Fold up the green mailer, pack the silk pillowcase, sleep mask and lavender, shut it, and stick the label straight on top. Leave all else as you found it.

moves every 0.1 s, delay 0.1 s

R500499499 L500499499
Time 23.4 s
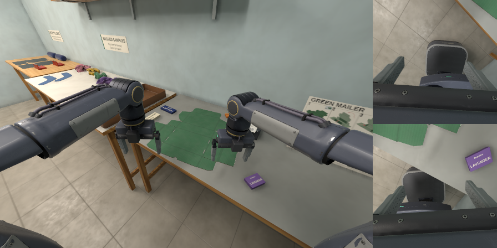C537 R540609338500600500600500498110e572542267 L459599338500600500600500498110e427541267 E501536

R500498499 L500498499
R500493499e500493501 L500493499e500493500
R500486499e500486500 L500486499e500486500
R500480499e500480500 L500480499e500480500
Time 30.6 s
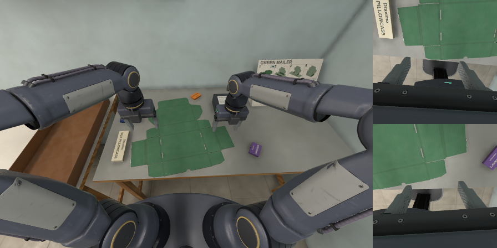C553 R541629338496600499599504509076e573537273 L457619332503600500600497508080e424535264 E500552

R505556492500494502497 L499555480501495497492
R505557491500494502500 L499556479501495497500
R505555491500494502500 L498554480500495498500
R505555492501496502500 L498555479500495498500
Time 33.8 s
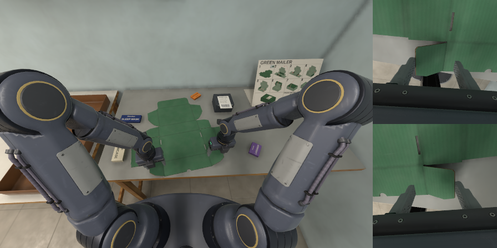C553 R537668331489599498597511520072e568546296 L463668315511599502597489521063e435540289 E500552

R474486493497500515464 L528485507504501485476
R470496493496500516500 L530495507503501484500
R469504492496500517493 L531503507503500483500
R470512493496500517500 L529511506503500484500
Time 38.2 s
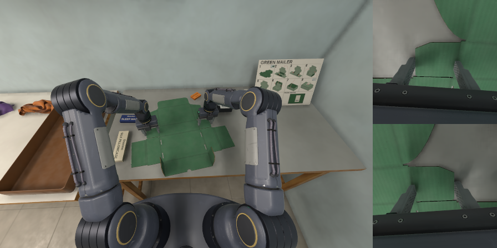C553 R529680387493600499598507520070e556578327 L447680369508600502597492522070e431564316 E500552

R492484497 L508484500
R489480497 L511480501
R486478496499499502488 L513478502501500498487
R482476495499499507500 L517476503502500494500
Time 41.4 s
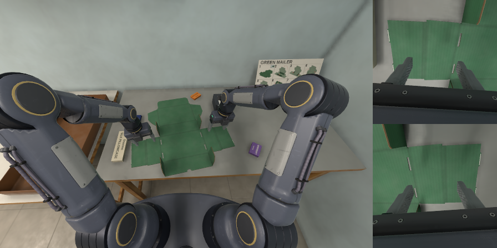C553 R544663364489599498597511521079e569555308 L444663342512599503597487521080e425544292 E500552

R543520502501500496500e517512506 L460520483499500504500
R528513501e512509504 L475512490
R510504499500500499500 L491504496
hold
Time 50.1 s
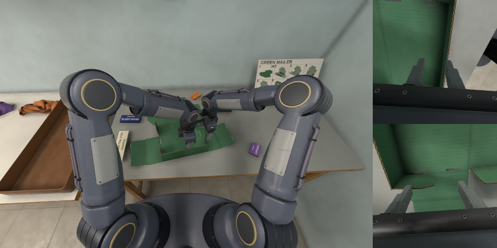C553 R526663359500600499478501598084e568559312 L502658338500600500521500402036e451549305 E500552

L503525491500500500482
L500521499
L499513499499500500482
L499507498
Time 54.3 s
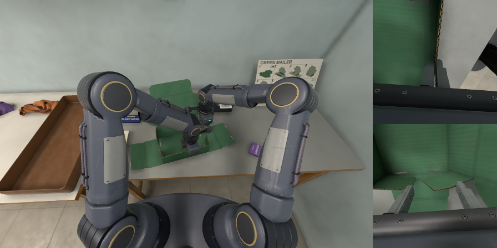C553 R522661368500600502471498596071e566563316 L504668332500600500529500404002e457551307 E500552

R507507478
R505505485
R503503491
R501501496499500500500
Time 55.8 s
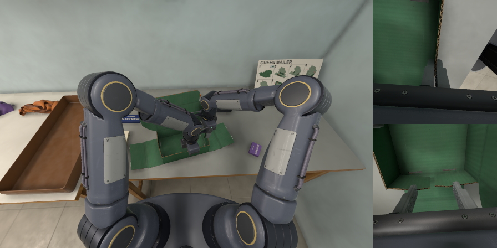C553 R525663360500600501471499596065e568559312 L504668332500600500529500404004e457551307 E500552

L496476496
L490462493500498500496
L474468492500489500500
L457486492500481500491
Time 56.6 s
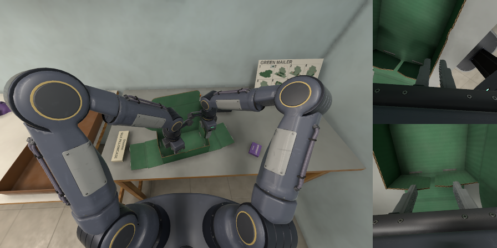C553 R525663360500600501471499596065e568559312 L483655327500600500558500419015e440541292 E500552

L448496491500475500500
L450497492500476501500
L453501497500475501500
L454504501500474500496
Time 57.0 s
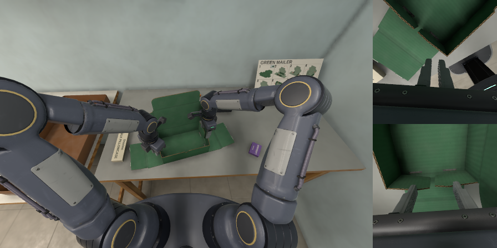C553 R525663360500600501471499596065e568559312 L461654324500600500583500445011e430538281 E500552

L455507505500473500500
L457509507500472501500
L457510508500472501500
L458509508500473500495
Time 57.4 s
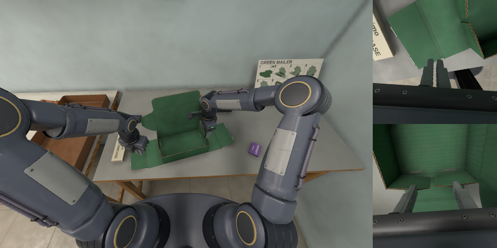C553 R525663360500600501471499596065e568559312 L442657326500600500598500482005e426538278 E500552

L457509508500472500500
L459512507500474501500
L470525504500482501500
L484536500500492500500
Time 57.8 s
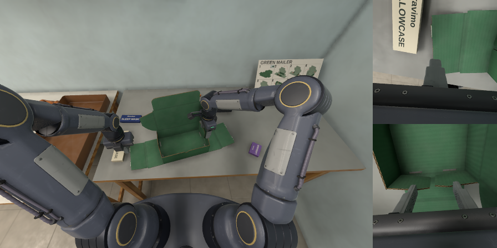C553 R525663360500600501471499596065e569559312 L424661329500600500598500521000e423540282 E500552

L495526498
L499510498
hold
hold
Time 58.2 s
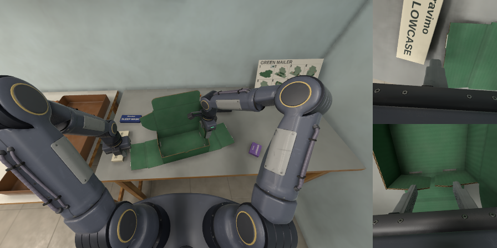C553 R525663360500600501471499596065e569559312 L420672329500600499596500528000e421545290 E500552

R500504499 L502514501
R500506499 L504527502501500501500
L508524503
L513508504
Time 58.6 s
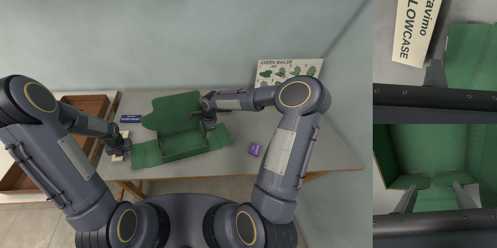C553 R525663360500600501471499596064e568559312 L420678330500600500596500528000e422548296 E500552

L514494504
R500506498 L515484503
L518477505
L521475505501501498510
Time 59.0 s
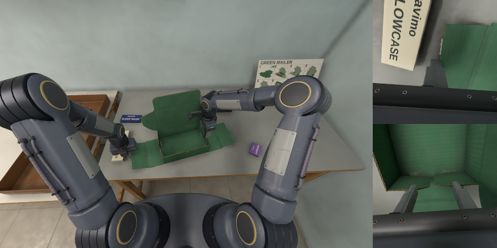C553 R525663360500600501471499596064e569559312 L425677332499600500596501528000e426548298 E500552

L518479504502500493506
L513486503503500488508
L511490502504500486500
L510490502504500486500
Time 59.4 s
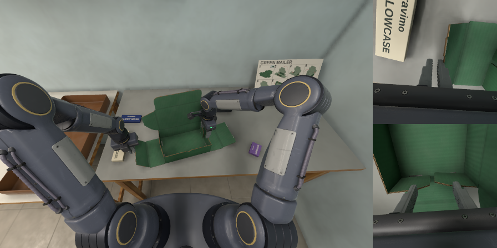C553 R525663361500600501471499596064e569559312 L430669333507600502596492528009e423544290 E500552

L510489502504500486500
L510488502504500486523
L514482503505500486500
L519477505505500485526
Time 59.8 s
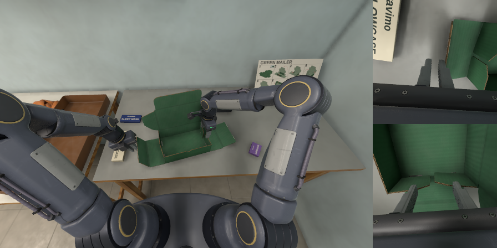C553 R525663360500600501471499596064e569559312 L434665334527596508592472527019e415545284 E500552

L524479506505500485500
L527484506505500484516
L532490508505500481500
L536497509506501479507
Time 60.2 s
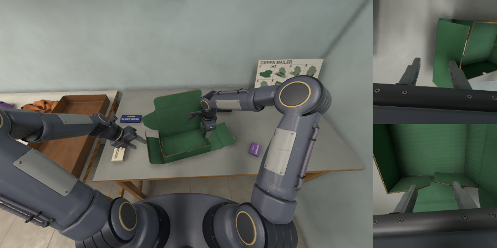C553 R525663360500600501471499596064e569559312 L443656337547587514584451524057e410545279 E500552

L538503510506500480500
L538507510505500483500
L536511509503500489500
L532514508
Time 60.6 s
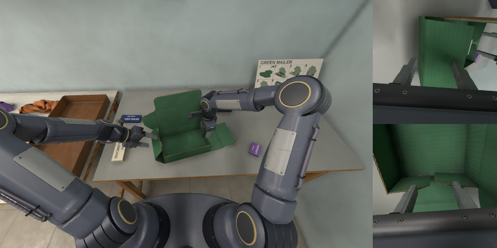C553 R525663360500600501471499596064e569559312 L459657341569569520567428519065e401553285 E500552

L522514505498500508500
L512513502495501518500
L507511500493501523500
L504510500493500524496
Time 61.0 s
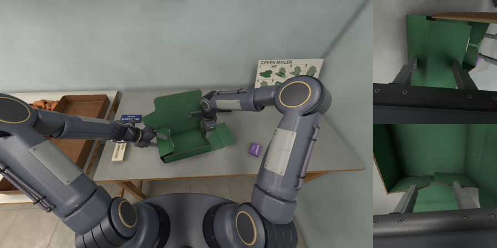C553 R525663360500600501471499596064e569559312 L468663344564575518572433521065e406555294 E500552

L502508500494500525500
L500508499494500524489
L499509499493500524500
L497510498493500525493
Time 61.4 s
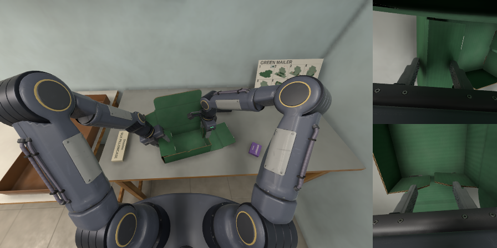C553 R525663360500600501471499596064e568559312 L469666344535593510590463525054e431546298 E500552

L495510498493500525500
L492510497493500524488
L489511496493500524500
L488510496494500523500
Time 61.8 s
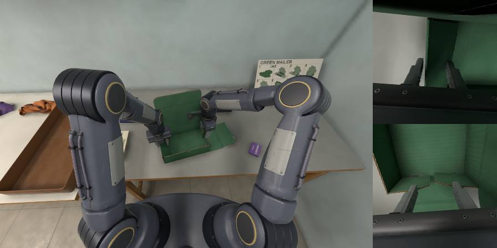C553 R524663360499600501471499596063e568559312 L467670344502600501596498527036e458546300 E500552

L491507497496500515500
hold
L495503497499500502500
hold
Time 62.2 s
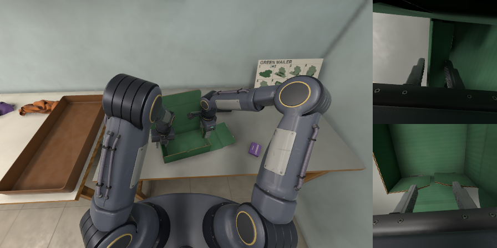C553 R524663360499600501471499596063e568559312 L465672343481598496594520527036e473551301 E500552

hold
hold
hold
hold
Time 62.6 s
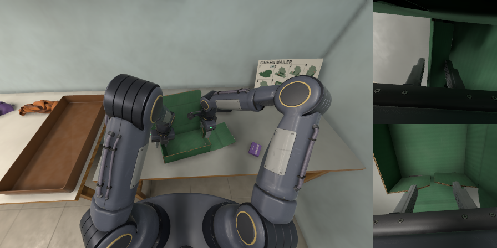C553 R524663360499600501471499596063e568559312 L465672343480598496594520527036e473551301 E500552

hold
hold
hold
hold
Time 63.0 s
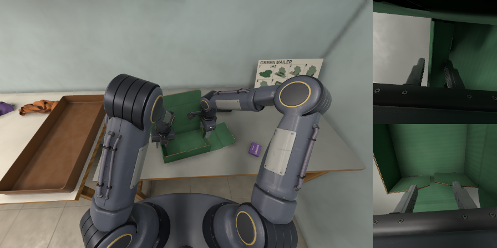C553 R525663360499600501471499596063e568559312 L465672343480598496594520527036e473551301 E500552

L501502499506500499489
L503502500514500498482
L504502499520502493500
L503502499522503489476
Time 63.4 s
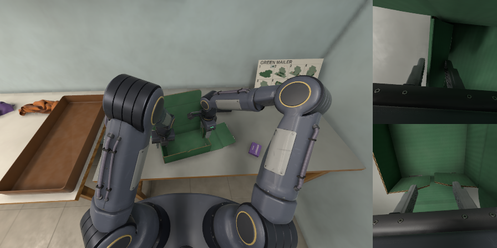C553 R525663360500600501471499596063e568559312 L465673344481598505594516529036e475549298 E500552

L500502498521503494500
L496503497518501501483
L498506497513500503500
L500508498507500502500
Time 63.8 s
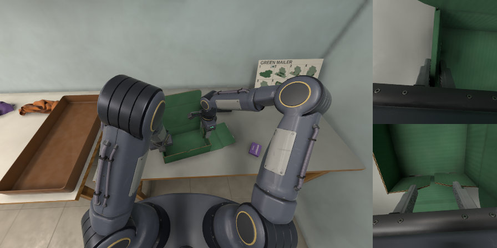C553 R525663360500600501471499596064e568559312 L466673344490593535596500528012e478547292 E500552

L500509498502500501500
L501511499
L501515499499501500497
L501518499
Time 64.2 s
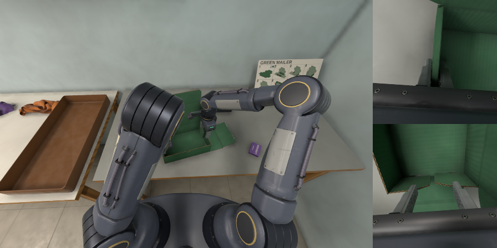C553 R525663361500600501471499596064e568559313 L465675344488590542596500528010e485550292 E500552

L501520499
L502519498
L502518499
hold
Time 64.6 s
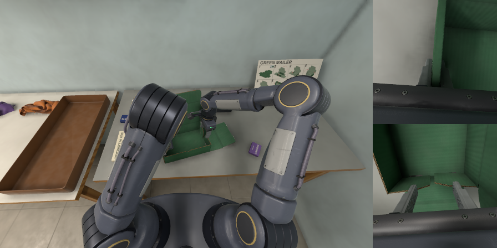C553 R525663361500600501471499596064e568560313 L465679344488591540596501528010e486552296 E500552

L501514500
hold
hold
R509492498499503500496 L501508501
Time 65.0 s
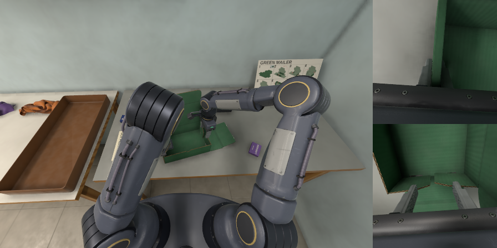C553 R525663361500600501471499596063e568560313 L465679343488591539596501528009e484552296 E500552

R517480498499508500482 L501504501
R519478500500517500500
R514487499500525500466
R512494499500529500500
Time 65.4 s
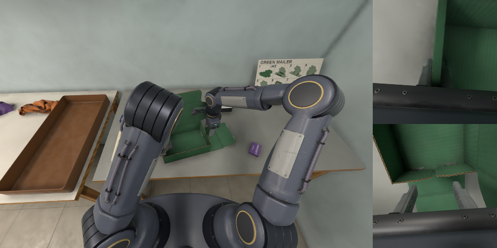C553 R530657360500600500483500599061e571556308 L465679343488592538596501527009e484552295 E500552

R512495500500530499470
R512495500500529499500
R513495501500529500492
R518499503500529500500
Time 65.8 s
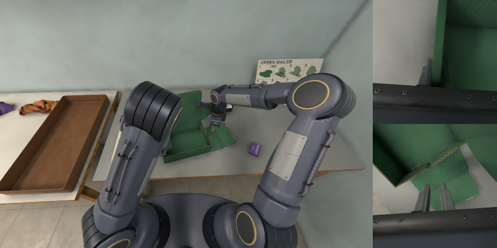C553 R535655360500600500526500597016e570553305 L465679343489592538596500527009e484552295 E500552

R524503507500529500500
R531506511500529500500
R535508514500529500497
R537510515500529500500
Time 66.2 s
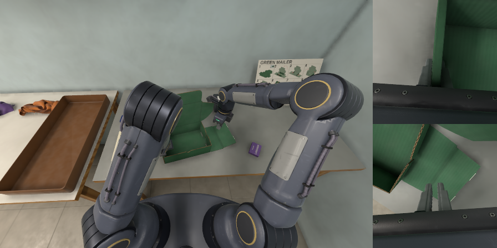C553 R545656363500600500563500577009e571553304 L465679343489592539596500527009e484552296 E500552

R537510515500529500495
R537510515500529499500
R535512514500527499500
R527526510501519500500
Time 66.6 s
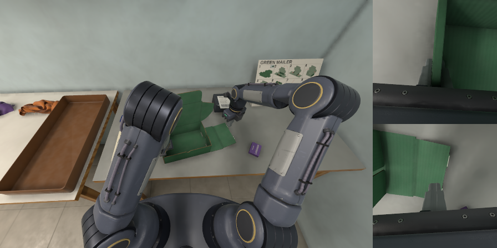C553 R561660370500600500590500544000e574556307 L465679343489592539596500527009e483552295 E500552

R515539505501508500500
R505544501
R498537499
R492522497
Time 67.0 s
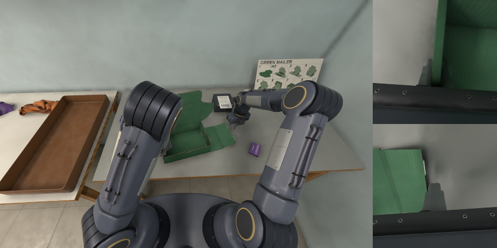C553 R569674373500600500596500528000e576564314 L465679343489592538596500527009e483552295 E500552

R487507496
R486493495
R485484495500500500500
R480478493
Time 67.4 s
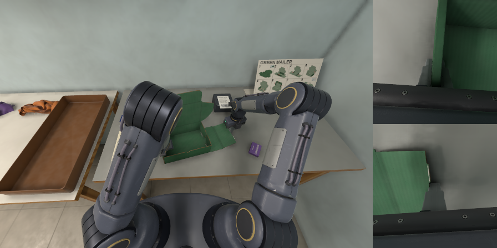C553 R566679372501600501596499527000e574566315 L465679343489592538596501527009e483552295 E500552

R476476492499500502510
R478481492497499507506
R483489494496499512508
R488492495496499514500
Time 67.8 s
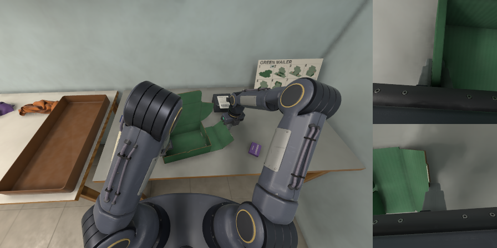C553 R560669370498600500596502527000e573560312 L465679343489592538596500527009e483552296 E500552

R489491496496500514505
R490489496496500514500
R490488496496500514521
R486482495496500515500
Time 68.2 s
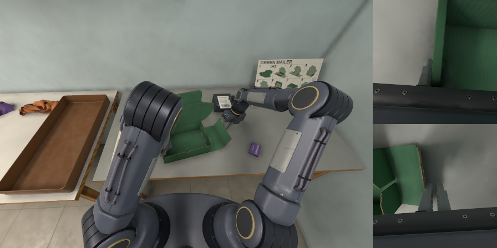C553 R555666369478597494594522526007e580562310 L465679343489592538596500527009e483552295 E500552

R481478494496499514524
R476479493495499515500
R473484492495500516517
R468491490495500519500
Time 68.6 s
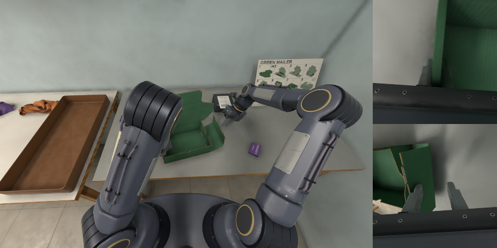C553 R548658367458590488587543525045e585564308 L465679343489592539596500527009e483552295 E500552

R464496488494500521507
R462503488494500520500e515524509
R462507488495500517500
R464511489497500511500
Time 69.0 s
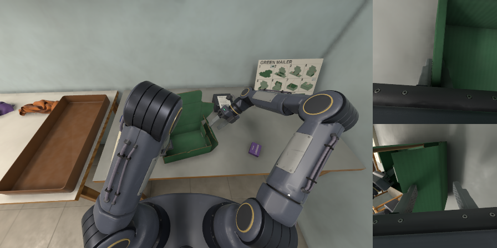C553 R534656363435574481571568520065e590570310 L465679343489592538596500527009e483552295 E500552

R467514489499500504500
R477515492502500492500
R489512496505500482500
R495510498507500477500
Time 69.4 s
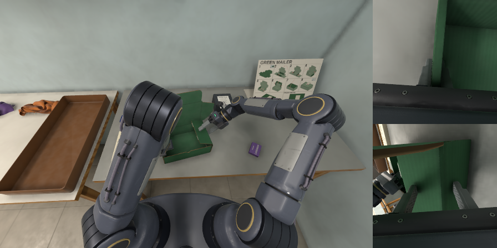C553 R521662359431569480567572519066e589574314 L465679343489592538596500527009e483552295 E500552

R496510498507500476496
R497510499507500475500
R499510500507500475489
R501509500507500476500
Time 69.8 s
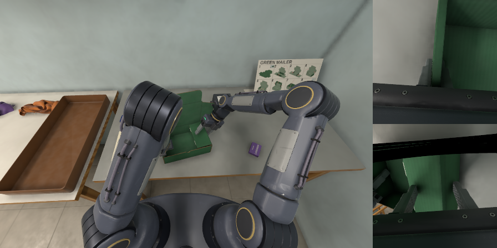C553 R520666359457590488586544524065e574563313 L465679343489592538596500527009e483552296 E500552

R503509500507499476487
R504509500507499476500
R505509501507500476490
R508510502507500477490
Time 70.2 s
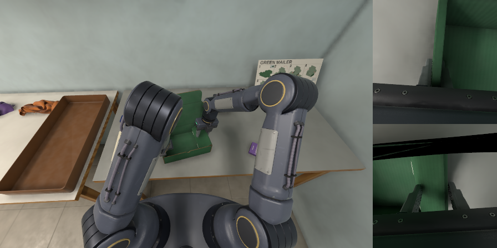C553 R521670359491600497596509528047e555556312 L465679343489592538596500527009e483552296 E500552

R509510502507500479490
R508507502510500490488
R504505500512500504490
R501504498513499515490
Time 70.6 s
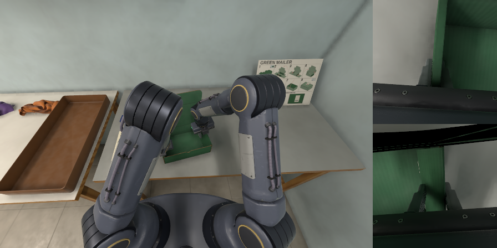C553 R525672361516598509595482526031e538555310 L466679343489592539596500527009e484552296 E500552

R500505497513497520490
R501505498515497516490 L500504501503499501500
R503506498516499509490
R502507498513500504492
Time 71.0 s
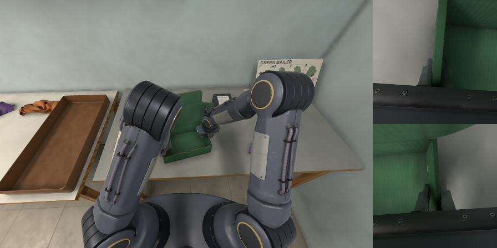C553 R525673361492596528596500528017e548551307 L465679343489592539596500526009e483552296 E500552

R501508498507500501500
R500510497502500500495
R500511497
R500515497
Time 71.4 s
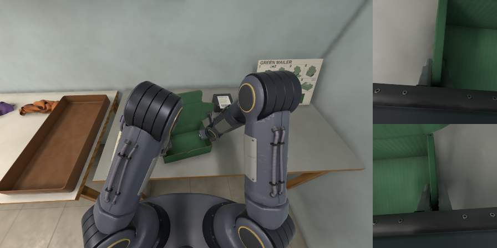C553 R526674361488590542596500527010e540550305 L466679343489592539596500527009e484552296 E500552

R500519497
R499521497
R499520497
R499518498
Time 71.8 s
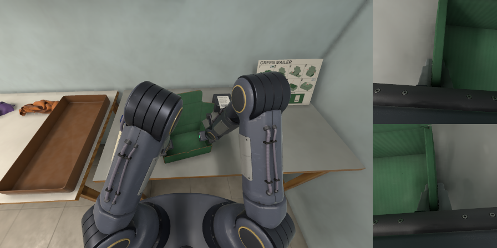C553 R526678361489590542597500526009e537552308 L466679343489592539596500527009e484552296 E500552

R499516498
hold
hold
R499506499501498501520 L499500501503499501521
